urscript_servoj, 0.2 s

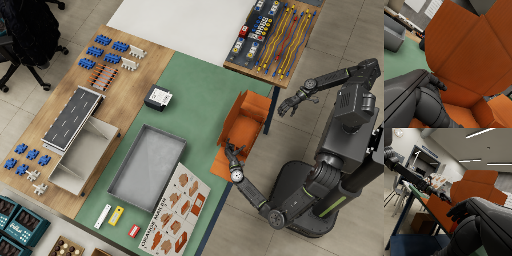R joints -30 61 -11 119 140 -30 -88, 313 -176 55, 10 64 -76, 58 58 57, 70, tips 13 -2 105, 18 80 105, 3 81 105, -11 82 102, -23 82 89. L joints 15 39 -39 88 139 -27 -18, 502 96 71, -4 -99 -16, -100 4 -1, 57, tips 15 11 103, 11 -81 106, 5 -36 62, -8 -34 56, -18 -32 51. Torso joints 784. Base. Camera 266 788 1853, 25 -34 -91, -90 -44 -8
servoj([-0.5313, 1.0696, -0.1996, 2.0692, 2.4512, -0.5214, -1.5345]) # right
rq_move(33) # right
set_thumb([0.013, -0.002, 0.105]) # right
set_index([0.018, 0.080, 0.105]) # right
set_middle([0.003, 0.081, 0.105]) # right
set_ring([-0.011, 0.082, 0.102]) # right
set_little([-0.023, 0.082, 0.089]) # right
servoj([0.2607, 0.6874, -0.6744, 1.5355, 2.4202, -0.4690, -0.3228]) # left
rq_move(74) # left
set_thumb([0.015, 0.011, 0.103]) # left
set_index([0.011, -0.081, 0.106]) # left
set_middle([0.005, -0.036, 0.062]) # left
set_ring([-0.008, -0.034, 0.056]) # left
set_little([-0.018, -0.032, 0.051]) # left
set_torso([0.784])
set_base([0.000, 0.000, 0.0000])

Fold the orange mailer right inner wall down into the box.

servoj([-0.4590, 1.2918, -0.1979, 2.0187, 2.4728, -0.6700, -1.2593]) # right
set_ring([-0.011, 0.081, 0.102]) # right
set_little([-0.024, 0.082, 0.089]) # right
servoj([0.2352, 0.6596, -0.6352, 1.5258, 2.4255, -0.4887, -0.3799]) # left
rq_move(79) # left
set_thumb([0.009, 0.010, 0.103]) # left
set_index([0.009, -0.080, 0.105]) # left
set_middle([0.005, -0.037, 0.063]) # left
set_little([-0.018, -0.033, 0.052]) # left
set_torso([0.782])
set_base([0.000, 0.000, -0.0001])
